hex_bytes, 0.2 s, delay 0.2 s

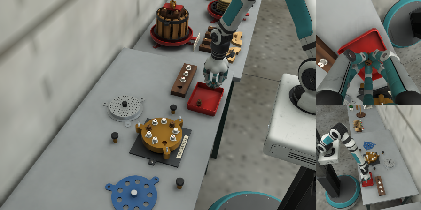R 263 926 1106, 0 100 0, -26 0 -97, 11, tips 0 -14 146, 14 -4 146, 8 11 145, -8 11 146, -13 -4 146. Base. Camera 1010, 1 69 72, 100 -2 0

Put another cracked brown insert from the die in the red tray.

81381F8C0800800800FFF800800800800800800800800800800800800800800800800800800
